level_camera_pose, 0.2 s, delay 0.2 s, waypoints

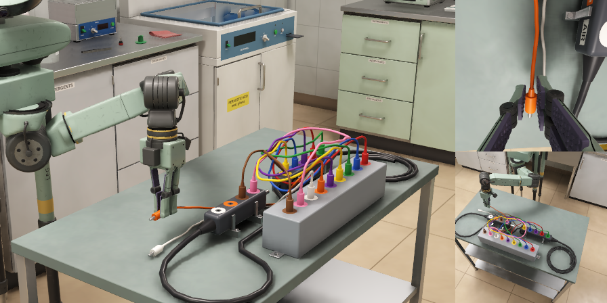R -131 652 1481, 0 100 -10, 82 -6 -57, 14. Base. Camera 1576, 0 33 94, 100 -1 0
R467663620500600490582494443014 B500500500

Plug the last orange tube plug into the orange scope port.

R472645620523597490566477429000
